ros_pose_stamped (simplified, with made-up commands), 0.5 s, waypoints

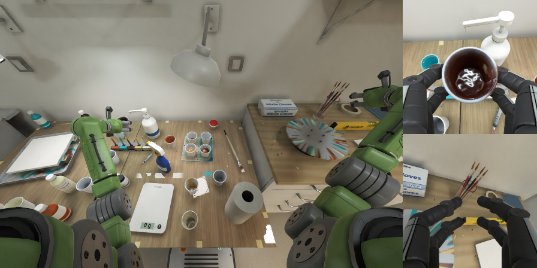R 625 -702 422, 79 -36 -50, -10 -88 47, 22, tips 18 -19 146, 18 19 146, -18 19 146, -18 -19 146. L 646 430 228, 73 4 -68, -2 -100 -8, 46, tips 18 31 146, 18 -31 147, -18 -29 146, -18 28 147. Base. Head 0 48. Camera 112 -2 751, 67 0 -74, 0 -100 0
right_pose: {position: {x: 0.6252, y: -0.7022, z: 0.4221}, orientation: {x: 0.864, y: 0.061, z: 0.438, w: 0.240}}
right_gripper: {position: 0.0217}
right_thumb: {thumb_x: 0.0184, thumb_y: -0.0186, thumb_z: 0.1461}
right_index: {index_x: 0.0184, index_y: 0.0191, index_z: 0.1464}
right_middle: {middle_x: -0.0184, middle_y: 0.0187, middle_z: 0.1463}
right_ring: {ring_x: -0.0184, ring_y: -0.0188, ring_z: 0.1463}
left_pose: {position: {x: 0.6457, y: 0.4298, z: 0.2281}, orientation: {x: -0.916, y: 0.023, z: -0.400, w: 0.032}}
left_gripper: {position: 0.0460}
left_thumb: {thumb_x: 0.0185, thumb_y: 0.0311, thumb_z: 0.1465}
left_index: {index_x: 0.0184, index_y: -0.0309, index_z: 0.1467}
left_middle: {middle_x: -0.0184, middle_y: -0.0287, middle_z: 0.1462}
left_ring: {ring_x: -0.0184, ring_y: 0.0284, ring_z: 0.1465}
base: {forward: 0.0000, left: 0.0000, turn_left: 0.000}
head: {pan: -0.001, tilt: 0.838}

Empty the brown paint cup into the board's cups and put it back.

right_pose: {position: {x: 0.6254, y: -0.7022, z: 0.4219}, orientation: {x: 0.864, y: 0.061, z: 0.438, w: 0.240}}
right_gripper: {position: 0.0215}
right_thumb: {thumb_x: 0.0184, thumb_y: -0.0184, thumb_z: 0.1460}
right_index: {index_x: 0.0184, index_y: 0.0186, index_z: 0.1461}
right_middle: {middle_x: -0.0184, middle_y: 0.0191, middle_z: 0.1463}
right_ring: {ring_x: -0.0184, ring_y: -0.0189, ring_z: 0.1463}
left_pose: {position: {x: 0.6602, y: 0.3493, z: 0.2283}, orientation: {x: -0.900, y: 0.181, z: -0.398, w: -0.003}}
left_gripper: {position: 0.0316}
left_thumb: {thumb_x: 0.0184, thumb_y: 0.0258, thumb_z: 0.1459}
left_index: {index_x: 0.0184, index_y: -0.0224, index_z: 0.1452}
left_middle: {middle_x: -0.0184, middle_y: -0.0234, middle_z: 0.1458}
left_ring: {ring_x: -0.0184, ring_y: 0.0230, ring_z: 0.1456}
